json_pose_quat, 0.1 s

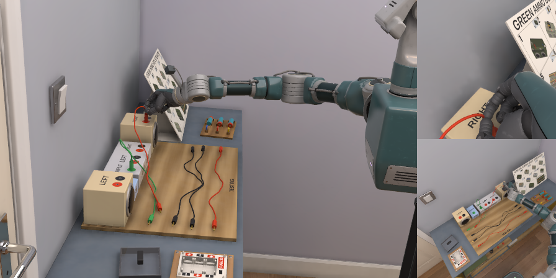R 773 -376 146, 69 23 -69, 37 -93 6, 0, tips 18 39 105, 20 50 106, 6 43 68, -10 41 61, -21 40 55. Base. Camera 379 1306 776, 9 -92 -38, -99 -13 6
{"arm": {"position": [0.773, -0.376, 0.146], "rotation": [0.048, -0.900, -0.186, -0.390], "gripper": 0.000, "thumb": [0.018, 0.039, 0.105], "index": [0.020, 0.050, 0.106], "middle": [0.006, 0.043, 0.068], "ring": [-0.010, 0.041, 0.061], "little": [-0.021, 0.040, 0.055]}, "base": [0.000, 0.000, 0.000]}

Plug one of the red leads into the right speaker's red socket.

{"arm": {"position": [0.771, -0.376, 0.129], "rotation": [0.048, -0.903, -0.185, -0.385], "thumb": [0.020, 0.058, 0.093], "index": [0.023, 0.033, 0.094], "middle": [0.006, 0.043, 0.066], "ring": [-0.010, 0.042, 0.058], "little": [-0.021, 0.041, 0.054]}}
